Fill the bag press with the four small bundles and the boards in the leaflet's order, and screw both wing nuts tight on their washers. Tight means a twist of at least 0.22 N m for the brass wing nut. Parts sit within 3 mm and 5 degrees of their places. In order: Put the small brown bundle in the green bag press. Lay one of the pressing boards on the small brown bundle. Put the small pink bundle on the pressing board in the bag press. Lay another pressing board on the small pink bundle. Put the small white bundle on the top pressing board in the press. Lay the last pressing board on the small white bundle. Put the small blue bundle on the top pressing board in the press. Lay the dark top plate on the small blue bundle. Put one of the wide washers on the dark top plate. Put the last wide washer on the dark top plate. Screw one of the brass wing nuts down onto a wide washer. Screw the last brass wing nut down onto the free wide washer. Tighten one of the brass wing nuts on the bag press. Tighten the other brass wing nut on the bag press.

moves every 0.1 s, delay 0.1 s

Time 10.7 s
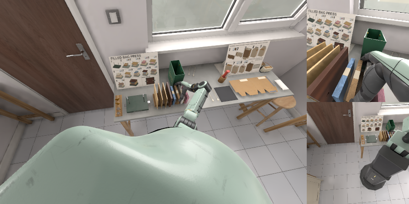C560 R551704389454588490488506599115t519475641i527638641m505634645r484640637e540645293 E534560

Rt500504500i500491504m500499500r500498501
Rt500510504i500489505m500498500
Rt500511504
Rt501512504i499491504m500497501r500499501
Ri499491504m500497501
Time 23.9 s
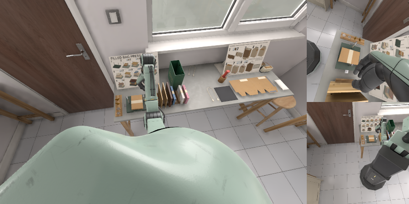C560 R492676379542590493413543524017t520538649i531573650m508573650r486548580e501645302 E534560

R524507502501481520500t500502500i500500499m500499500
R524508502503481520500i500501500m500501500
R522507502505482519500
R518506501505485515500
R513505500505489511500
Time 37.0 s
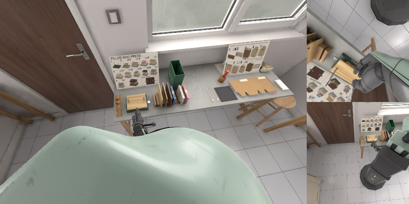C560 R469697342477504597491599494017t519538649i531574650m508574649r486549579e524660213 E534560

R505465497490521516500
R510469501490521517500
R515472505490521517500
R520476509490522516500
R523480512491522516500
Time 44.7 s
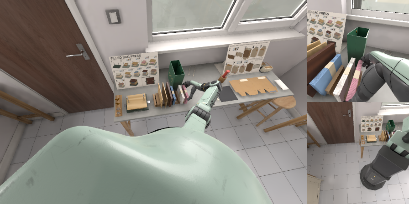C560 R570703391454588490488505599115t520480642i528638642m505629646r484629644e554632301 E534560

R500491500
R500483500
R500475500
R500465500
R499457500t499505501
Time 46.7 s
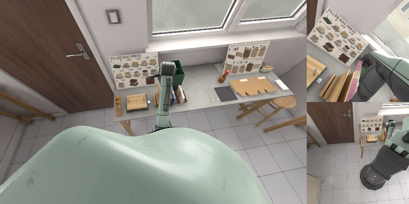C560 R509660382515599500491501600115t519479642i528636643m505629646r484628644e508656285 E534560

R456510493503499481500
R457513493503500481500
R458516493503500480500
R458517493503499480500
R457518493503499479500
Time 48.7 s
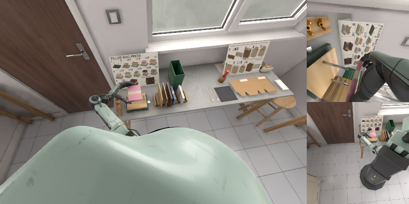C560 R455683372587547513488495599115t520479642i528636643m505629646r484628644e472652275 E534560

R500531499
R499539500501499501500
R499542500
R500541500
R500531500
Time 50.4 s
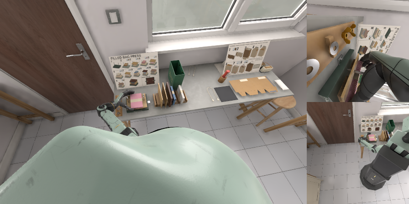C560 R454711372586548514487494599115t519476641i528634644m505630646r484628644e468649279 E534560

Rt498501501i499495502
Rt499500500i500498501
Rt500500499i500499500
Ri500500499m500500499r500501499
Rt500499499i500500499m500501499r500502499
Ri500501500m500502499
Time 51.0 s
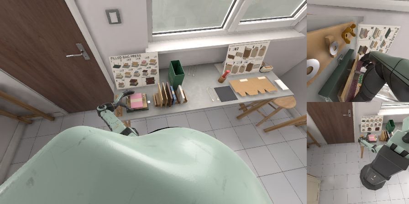C560 R454711372586548514487494599115t519475640i528636643m505631646r484629644e468649279 E534560

Rt500496498i500503498m500504498r500504498
Rt499493497i500507495m500509494r500509495
Rt500492496i499507494m500510493r500511493
Rt500497498i499504496r500507494
Rt501501500i499501499r500506495
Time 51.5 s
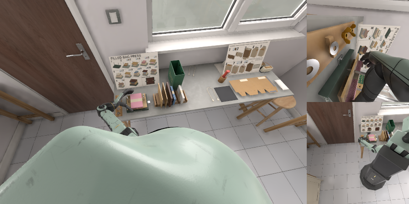C560 R454711372586548514487494599115t519466636i528643637m505641639r484640638e468649279 E534560

hold
Rt500500501m500501500
hold
hold
Rt500501500
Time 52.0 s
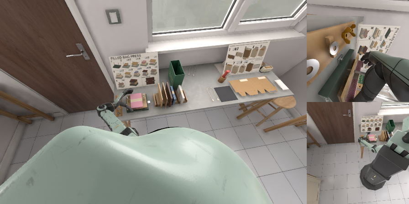C560 R454711372586548514487494599115t519468637i527644637m505644638r484644634e468649279 E534560

R500495499e499494501
R500486499e499486501
R500480500e499479501
R501479500e499478501
R501483500e499482501
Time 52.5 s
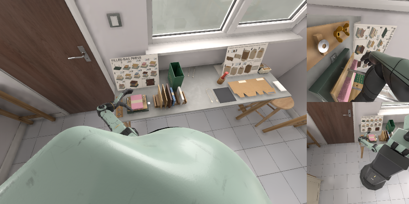C560 R454712372586548514487494599115t519469637i527644637m505644638r484644634e468649279 E534560

R500491500e499491501
hold
hold
R500482500
R501465500
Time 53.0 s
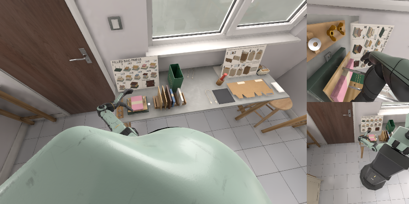C560 R454711372586548514487494599115t519469637i527644637m505644638r484644634e468649279 E534560

R501457499
R501453499
R500459500
R500479500
hold
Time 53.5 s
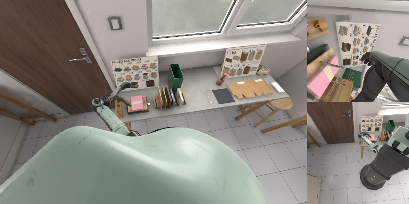C560 R454689372586549515487494599115t519469637i527644637m505644638r484644634e473653274 E534560

hold
hold
Rt516510505i501504498m500502500
Rt554541506i503511494m501508500r499505498
Rt574577491i505519487m501525494r497511496
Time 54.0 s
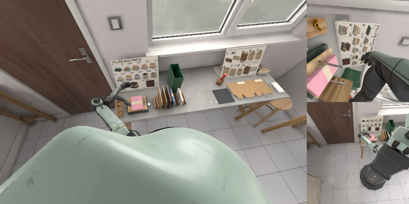C560 R454689372586548514487494599115t530474640i528646636m505645638r484644634e473653274 E534560

Rt559604466i506521484m501532488r495522489
Rt509608450m500527486r495521487
Rt474579460i502509492
Rt474537482i501503496
Rt484510498i497491510m500494506r499500500
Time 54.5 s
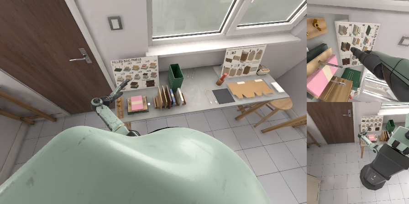C560 R454689372586548514487494599043t584615592i534671617m506683623r478670619e473653274 E534560

Rt492489510i489458531m499455526r500480514
Rt486472515i488419535m500397514r504419521
Rt474456511i493409521m502387469r508386481
Rt461448496i499434502m503425445r508410443
Rt470463493m502474458r504462448
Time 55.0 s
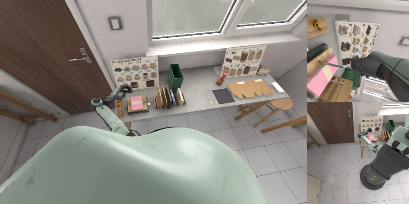C560 R454689372586548514487494599000t553584606i522578654m506564621r484565623e473653274 E534560

Rt482481495i501489497
Rt490494494i501496499m500498492r500499493
R500499501499501500500t496499495m500500495r500500495
R502497507496503504500t498499496
R506496514492506510500
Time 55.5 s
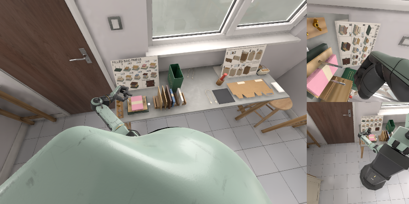C560 R454688373586549513488495599000t528553598i523559649m507553590r486548581e473653275 E534560

R510495520489509516500t499500499
R512493525487512520500
R512492527487513521500
R513494526488514522500
R514496525489515522500
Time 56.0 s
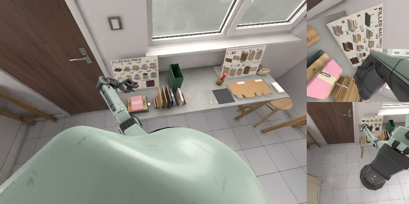C560 R459687384565574483507517598000t527553597i523558649m507553590r486548580e472645291 E534560

R515497524490515522500
R516499523491516522500
R518502521492516523500
R518506519493517523500
R518511516494518522500
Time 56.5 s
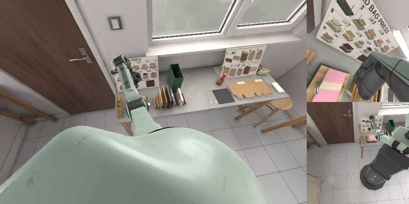C560 R466687395521586454523541588000t527553597i523558649m507553590r486548580e480631312 E534560

R516515511495518521500
R514520507496518521500
R511525503497517520500
R509530500498515517500
R506532498499510510500
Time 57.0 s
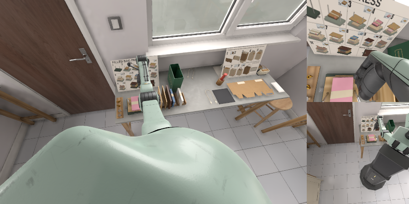C560 R471698399471580447530560574000t527553597i523558649m507553590r486548580e494626321 E534560

R503532497
R500525498
R500517498
R500508499
hold
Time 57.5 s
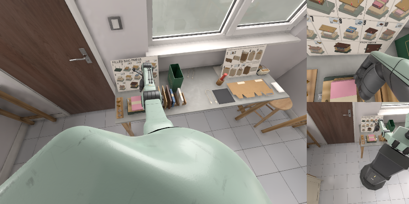C560 R472711398463577448531563571000t527553597i523558649m507553590r486548580e498625322 E534560

hold
R500501500
hold
hold
hold
hold
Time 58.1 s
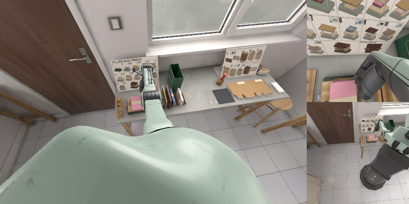C560 R472711398463578449531562572000t527553597i523558649m507553590r486548580e498625322 E534560

R500501500
R500508500e500508500
R500516500e500517500
R500523499e500520501
R500524500e500516503
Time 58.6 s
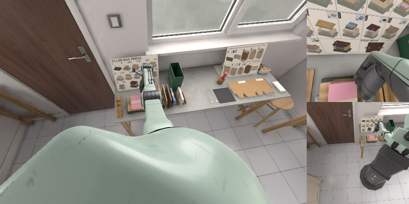C560 R472712398464578449531562572000t527553597i523558649m507553590r486548580e498624322 E534560

R500521500e500516502
R500517501e500518501
R500513500e501523498
Re501518497
hold
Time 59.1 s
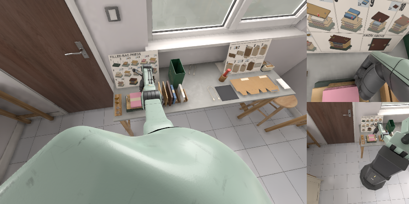C560 R472711398463578449531562572000t527553597i523558649m507553590r486548580e498624322 E534560

hold
hold
hold
R500501498
R499502495
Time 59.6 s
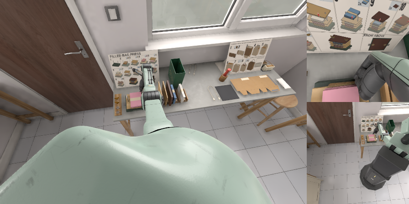C560 R472711398463578449531562572000t527553597i523558649m507553590r486548580e498625321 E534560

R498502494
R498501495
R498501497
R498501498
R498500498
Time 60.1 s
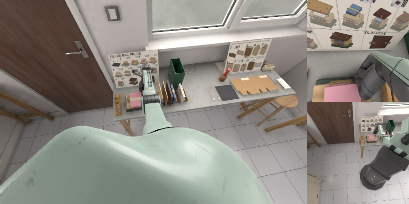C560 R471712396464578449531562572000t527553597i523558649m507553590r486548580e497629318 E534560

R498500497
hold
R499500498
R498500497
R498500497i500499500
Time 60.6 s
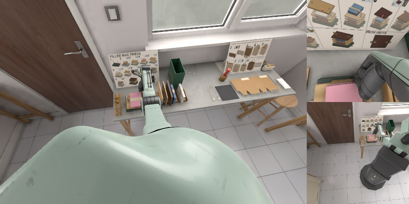C560 R470712395463578449531562572000t527553597i523558649m507553590r486548580e497630317 E534560

R499500498
Ri500498499
hold
R500500500i500497499
hold
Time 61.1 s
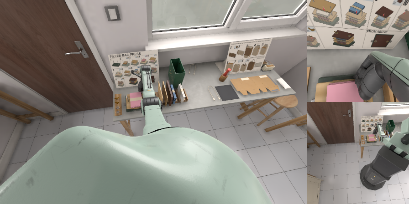C560 R470712394463578449531562572000t527553597i523558649m507553590r486548580e497631316 E534560

Ri500497499
Ri500499500
hold
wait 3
R502499503
R504497507
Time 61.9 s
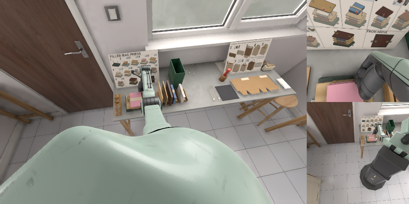C560 R470712394463578449531562572000t527553597i523557649m507553590r486548580e497631316 E534560

R505490509
R506483509i500501500
R506475505
R505469500
R504473498i500502501
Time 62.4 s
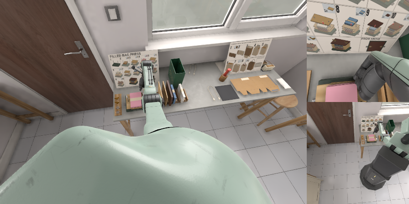C560 R473703398463578449531562572000t527552597i523556648m507553590r486548580e498628319 E534560

R503481499
R502491500
hold
hold
R500499499
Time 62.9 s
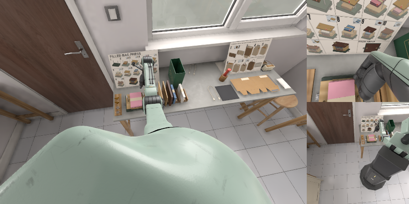C560 R474696398463578449531562572000t527553597i524558649m507553590r486548580e499630318 E534560

R500494500e500495501
R500487500e500486501
R500479500e500479501
R500476499e500478500
R500476499e500478500
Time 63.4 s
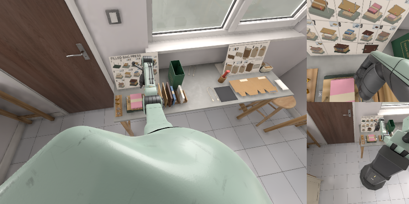C560 R474695398463578449531562572000t527553597i524558649m507553590r486548580e499631318 E534560

R500479500e500478501
R500485500e500481501
R500494500
hold
hold
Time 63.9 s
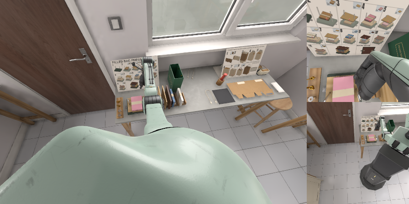C560 R474696398464578449531562572000t527553597i524558649m507553590r486548580e499630318 E534560

hold
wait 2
Rt500501509i499510503m500500505
Rt498492532i499527505m499502523
Rt495465549i500548503m499526548
Rt493438539i504551499m500564551
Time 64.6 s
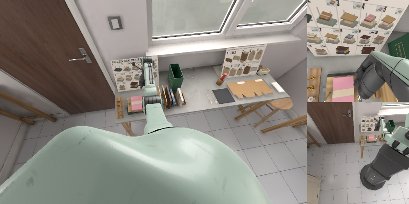C560 R474696398463578449531562572000t526550619i523574653m507553607r486548580e499630318 E534560

Rt495445517i506536497m501561532
Rt498470501i506523496m502539509
Rt499489497i505514496m501519500
Rt500496499
Ri501506498
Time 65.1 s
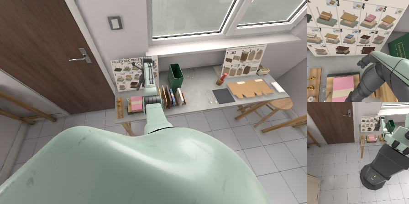C560 R474696398463578449531562572114t519489648i530620651m508623650r486548580e499630318 E534560

hold
hold
R504497499500493502500t500505501i500501499m500498500
R508494497500486504500t500509501i500497500m500495500
R511491496501480505500t500511501i500494499m500492500
R513489495502475506500t500511500i501494498m500490500
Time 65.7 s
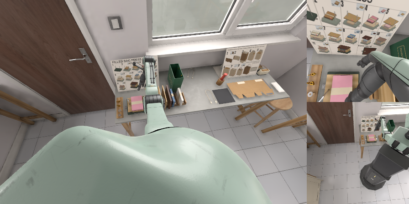C560 R476694397467577445522563575110t520492648i530618651m508623650r486548580e501629319 E534560

R514488495503474506500t499510500i501495498m500489500
R514489494504474507500t499511500i500495499m500489500
R514490494505474507500t500511500i500492500m500489500
R515491494505475507500t500511500i500490500m500490500
R515491493506475507500t500510500i500489500m500490500
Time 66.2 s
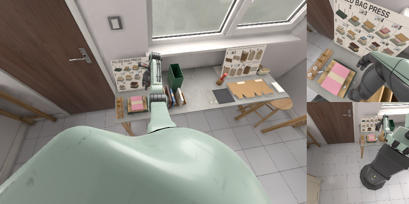C560 R484688394487578439476557578079t519509649i531608650m508606650r486548580e506628320 E534560

R516492493507475507500t500509500i500490500m500490500
R516494492507475507500t500509500i500490500m500489500
R516494491508475507500t500508500i500490500m500489500
R516496491509476507500t500509500i500489500m500489500
R517498491509476507500t500509500i500489500m500489500
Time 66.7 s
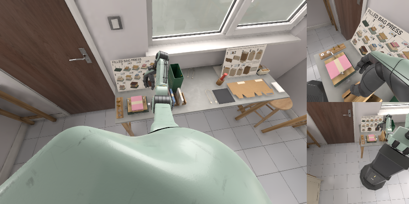C560 R493685390504586449434541563047t519524649i531591650m508589650r486548580e511630318 E534560

R517500491510476507500t500510500i500489500m500489500
R517502491511477507500t500510500i500489500m500494500
R517504491511477507500t500504500i500495500m500495500
R517505491512477507500t500504500i500496500m500496500
R516507491513477507500t500503499m500498500r500501499
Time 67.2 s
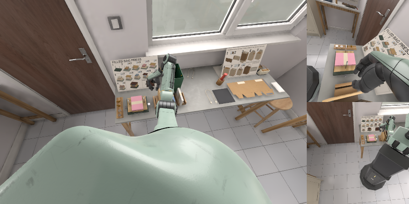C560 R503686386510595472407520532019t519537649i531575650m508576650r486548580e517635313 E534560

R516507491513478507500t501511497i499494499m500495498r500500497
R517507491514479507500t500502500i500499500m500499500r500500499
R517507491514480506500t500498501r500500501
R513506493512483505500m500502501
R509504495509488503500
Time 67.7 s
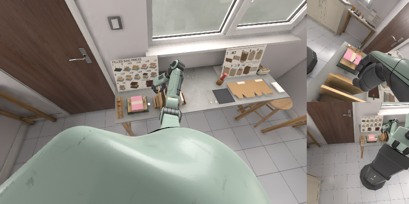C560 R512689383503600502400503494011t520542648i531572650m508572649r486548579e522641305 E534560

R505503497504494501500
hold
R500500501500500500500
hold
hold
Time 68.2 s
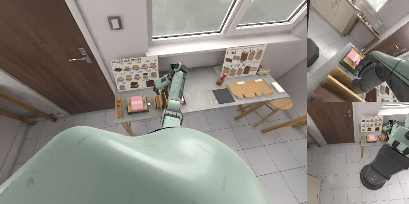C560 R514691382499599510401501483014t520540649i531572650m508573650r486548580e524642303 E534560

hold
R499503499
R499507499
R499510500
R500511500
R500511500
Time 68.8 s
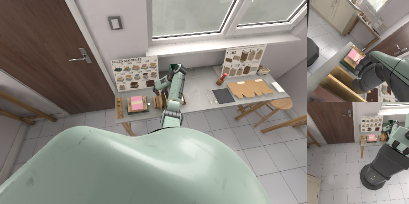C560 R514694382499599510401501483014t520540649i531572650m508573650r486548580e523643303 E534560

R500511500
R500509500
R500506500
R500503500
hold
